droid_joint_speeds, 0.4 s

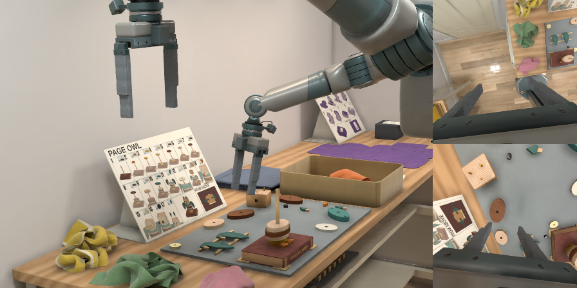R joints 71 34 -91 61 90 -62 -42, 742 -277 113, 8 20 -98, -92 39 0, 74. L joints -28 126 26 109 118 -74 32, 518 429 483, 0 0 -100, 0 -100 0, 128. Torso joints 884. Base. Camera -331 1461 680, 55 -81 -20, -83 -55 -3

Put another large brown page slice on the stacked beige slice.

[-0.13, -0.16, 0.11, -0.47, 0.09, 0.06, -0.30, 0.42, 0.01, 0.00, 0.00, 0.01, 0.00, 0.00, 0.01, 0.00, 0.000, 0.000, 0.000, 0.000]
